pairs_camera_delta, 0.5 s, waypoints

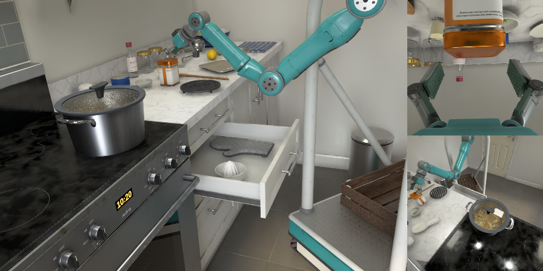R -163 -366 1705, -62 49 61, -47 39 -79, 92. Camera 1385, -8 -91 -40

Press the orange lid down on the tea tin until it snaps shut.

position x=+0 y=-1 z=-1 rotation rx=+0.0 ry=+0.1 rz=-0.1 grip=-40
